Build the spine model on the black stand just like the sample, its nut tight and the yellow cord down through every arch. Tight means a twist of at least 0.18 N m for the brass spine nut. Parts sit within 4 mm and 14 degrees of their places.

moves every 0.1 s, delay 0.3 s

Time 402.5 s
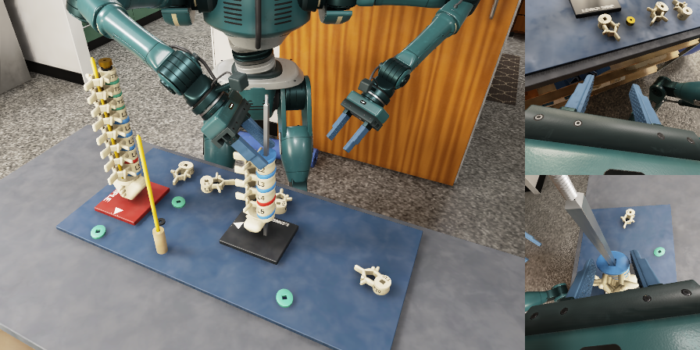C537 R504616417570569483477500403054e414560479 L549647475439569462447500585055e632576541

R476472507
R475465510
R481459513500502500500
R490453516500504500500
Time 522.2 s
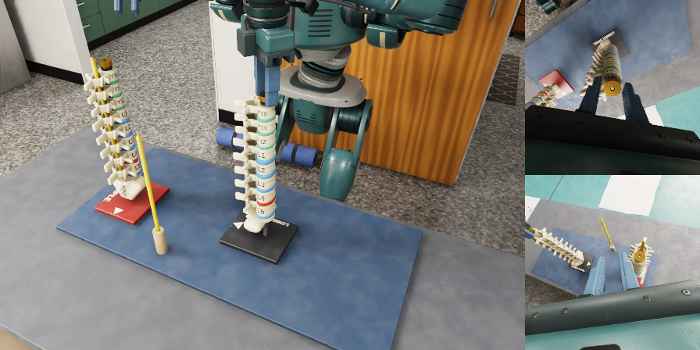C537 R437562459504569428400500495021e403564554 L503584417500600500539500408034e573551433

L500500500500456500500
L500499500500447500500
L500499500500446500500e501492503
L500500500500445500500
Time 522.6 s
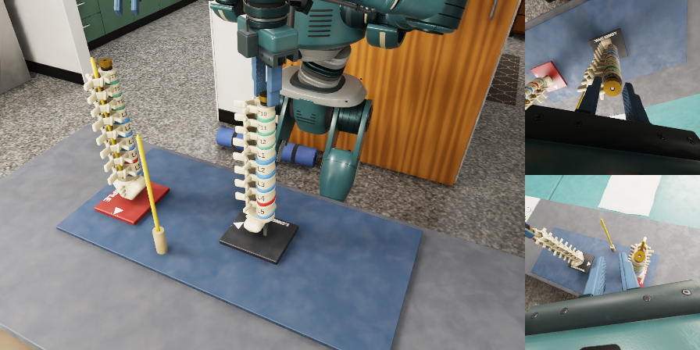C537 R437562459504569428400500495021e403564554 L503584417500600500567500426034e573550434

L500500500499444500500
L500500500499445500500
L500500500500445500500
L500500500500445500500e501492503
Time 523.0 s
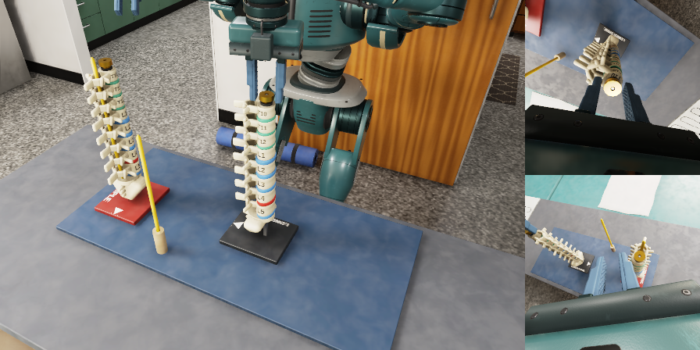C537 R437562459504569428400500495021e403564553 L503584417500600500600500500034e574547435

L500500500500445500500
L500500500500445500500
L500500500499444500500
L500500500499445500500
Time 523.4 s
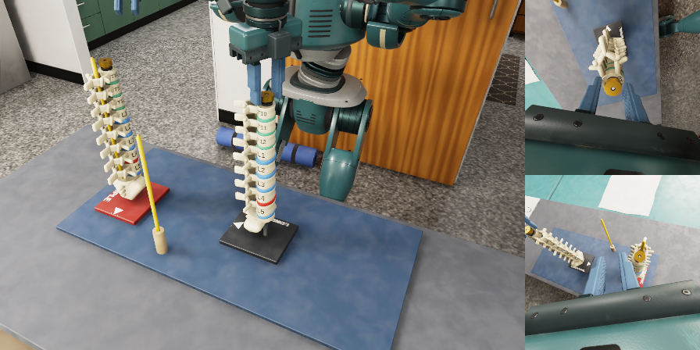C537 R437562459504569428400500495021e403564553 L503584417500600500568500573034e574544436

L501500500500445500500e501491504
L501500500500445500500
L500499500499445500500
L500500500499445500500
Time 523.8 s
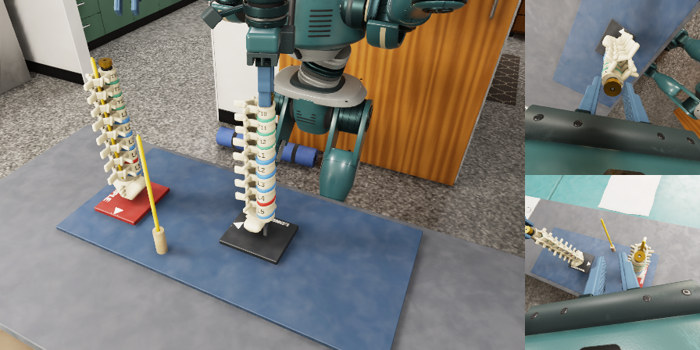C537 R437562459504569428400500495021e403564554 L503584417500600500492500600034e574541437

L500500500499445500500
L500500500500445500500e499489506
L500500500500445500500
L500500500499444500500
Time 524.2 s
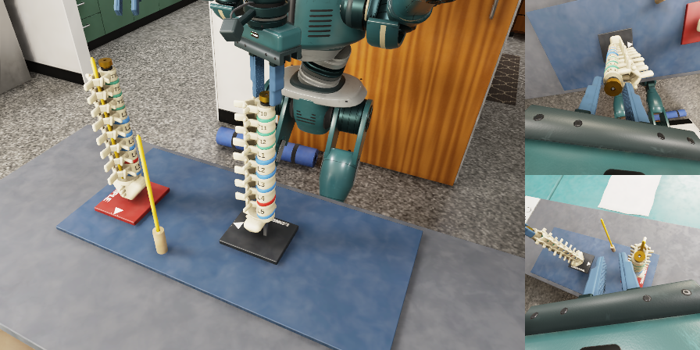C537 R437562459504569428400500495021e403564554 L503584417500600500421500561034e574538438

L500500500499445500500
L500499500499445500500
L500500500500445500500
L500500500500445500500e498489508
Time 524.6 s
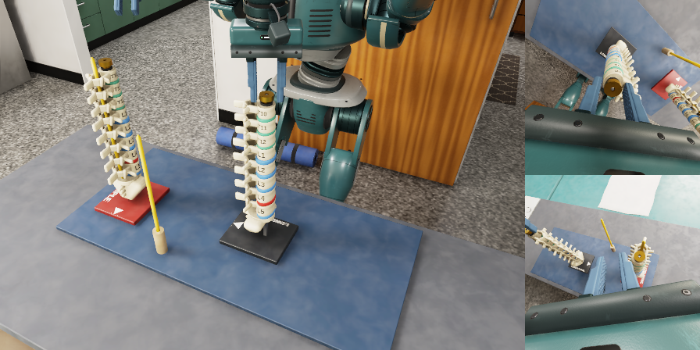C537 R437562459504569428400500495021e403564554 L503584417500600500402500482034e574534441

L500500500499445500500
L500500500499445500500
L500500500500449500500
L500500500500468500500
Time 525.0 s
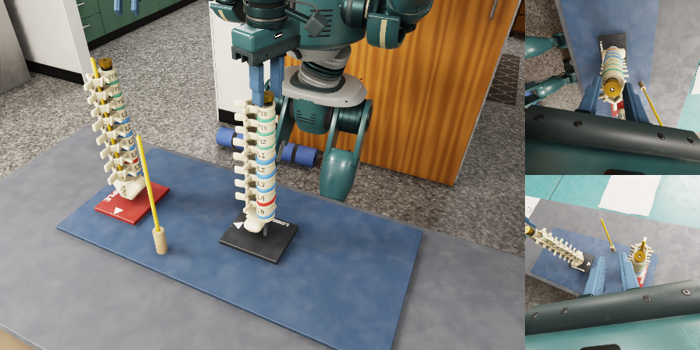C537 R437562459504569428400500495021e403564554 L503584417500600500447500415034e573529444

L500500500500488500500
hold
L500500500500500500482
L500500500
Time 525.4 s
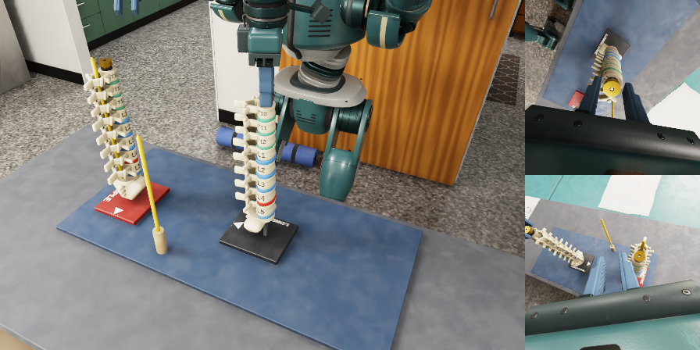C537 R437562459504569428400500495021e403564554 L503584417500600500494500400034e572527446

hold
hold
L500500499500504500500
L500500499500523500500
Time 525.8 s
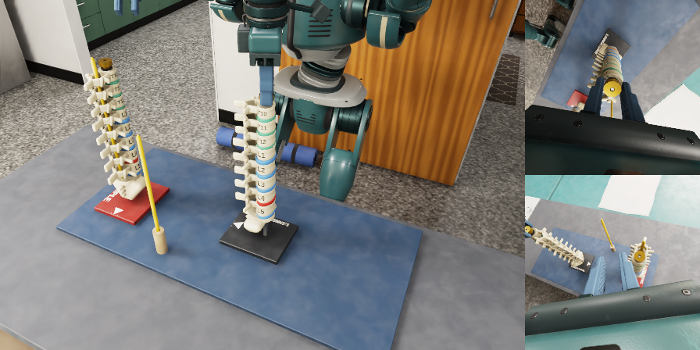C537 R437562459504569428400500495021e403564554 L503584417500600500494500400025e572527446

L500500500500542500500
L500500500500551500500
L500500500501553500500
L500500500501553500500e502508494
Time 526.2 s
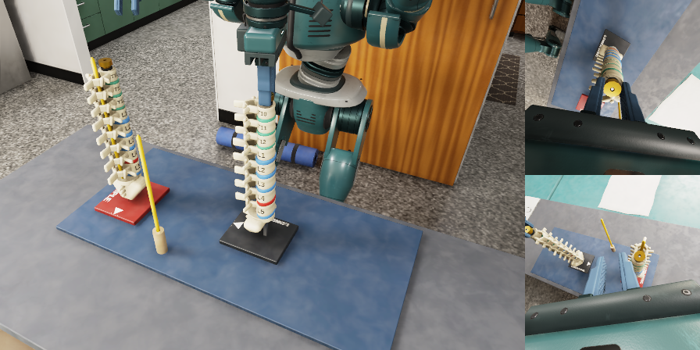C537 R437562459504569428400500495021e403564554 L503584417500600500471500404025e572528445

L500500500501553500500
L500500500501553500500
L500500500501553500500
L500500500500553500500
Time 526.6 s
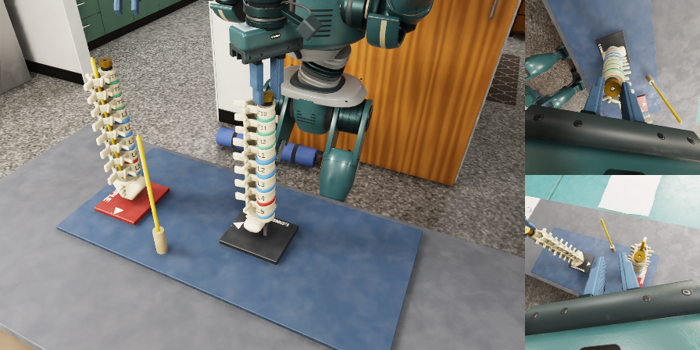C537 R437562459504569428400500495021e403564554 L503584417500600500412500453025e573532442

L500500500500553500500
L501500500501553500500e501506497
L501500500501553500500
L501500500500553500500
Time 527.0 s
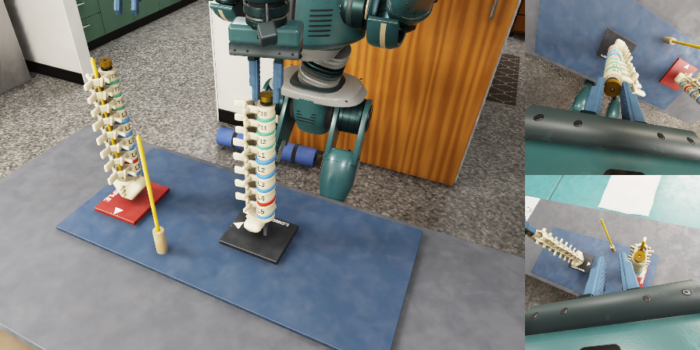C537 R437562459504569428400500495021e403564554 L503584417500600500409500540025e574537439

L500500500500553500500
L500500500500553500500
L501500500500553500500
L501500500500554500500
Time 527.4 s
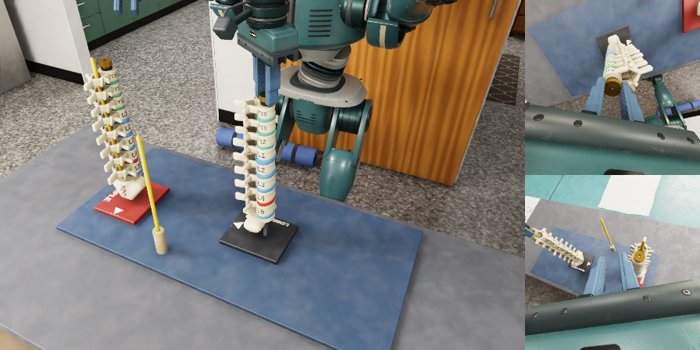C537 R437562459504569428400500495021e403564554 L503584417500600500465500594024e574541437

L500500500500554500500e499505498
L499500500501554500500
L499500500501553500500
L500500500500554500500
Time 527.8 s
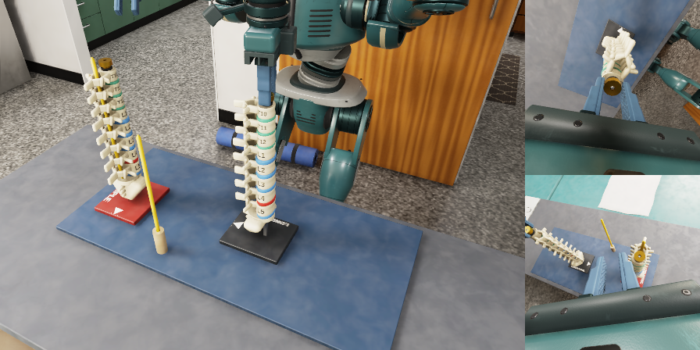C537 R437562459504569428400500495021e403564553 L503584417500600500533500594026e574543436

L500501500500554500500
L500501500500554500500e499504498
L500501500500550500500
L500500500500531500500
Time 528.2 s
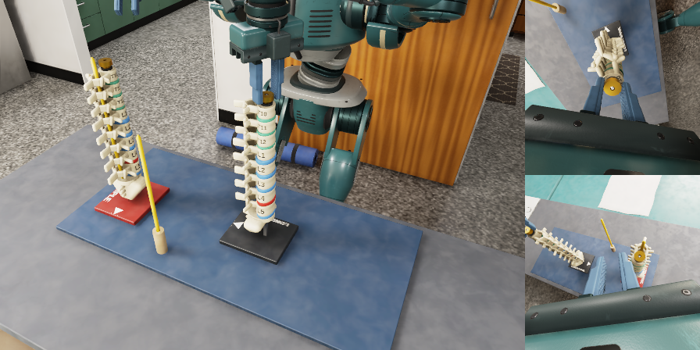C537 R437562459504569428400500495021e403564553 L503584417500600500591500542026e574546435

hold
L500500500500502500500
hold
L500500500500503500500
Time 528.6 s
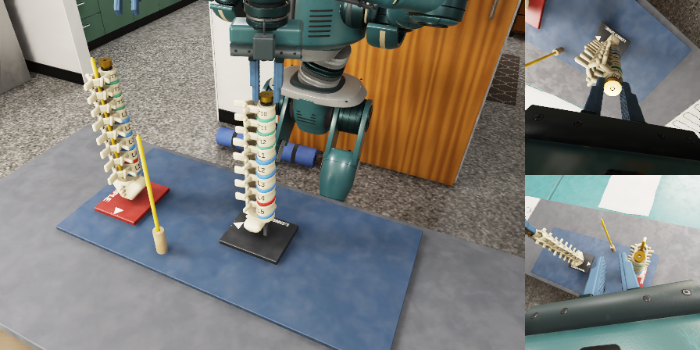C537 R437562459504569428400500495021e403564553 L503584417499600500599500486025e574548434

L500500500500515500500
L500500500500526500500
L500500501500520500500
hold
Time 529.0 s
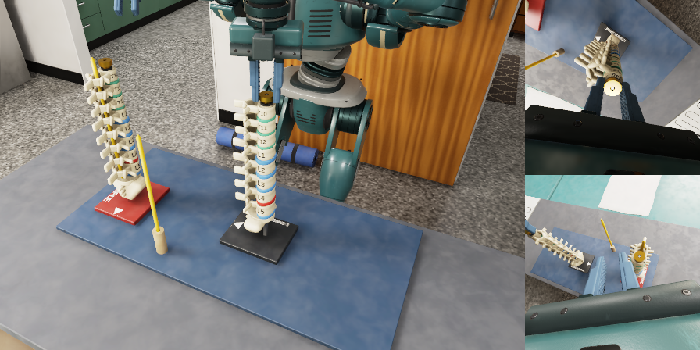C537 R437562459504569428400500495021e403564553 L503584417499600500598500482025e574548434

L500500500
hold
L500500500500503500500
L500500500500515500500
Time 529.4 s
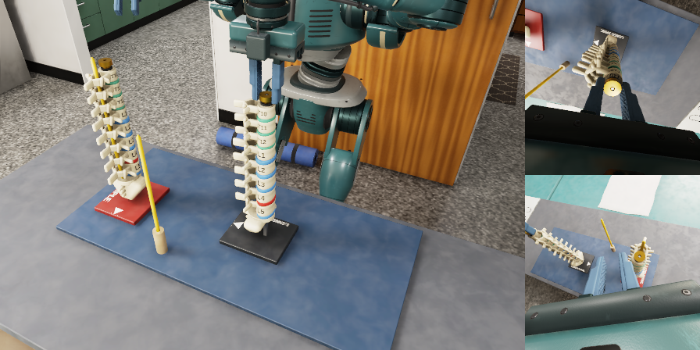C537 R437562459504569428400500495021e403564553 L503584417499600500592500461025e574549434

L500500500500525500500
L500500500500519500500
hold
hold
hold
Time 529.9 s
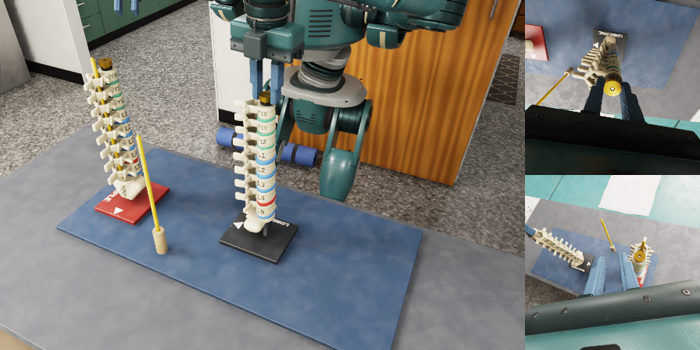C537 R437562459504569428400500495021e403564553 L503584417499600500582500443025e573550434

L500500500500514499500
L500500500500527499500
L500500500500520500500
hold
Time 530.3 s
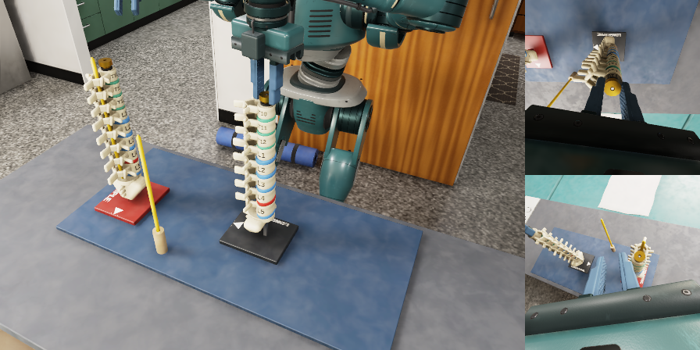C537 R437562459504569428400500495021e403564553 L503584417500600500577500436024e573550434

L500500500500502500500
hold
L500500500500503500500
L500500500500515500500
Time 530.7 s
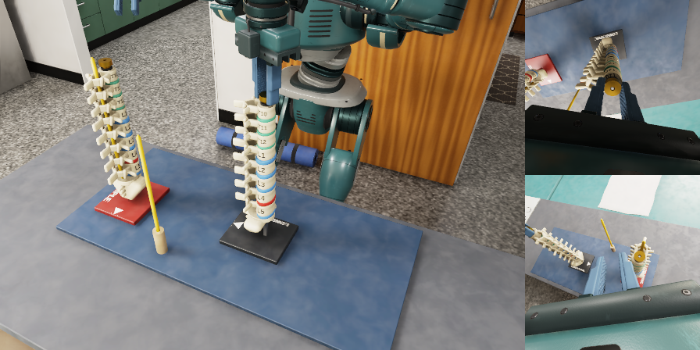C537 R437562459504569428400500495021e403564553 L503584417500600500561500421024e573551433

L500500500500526500500
L500500500500520500500
L500500500500508500500
hold
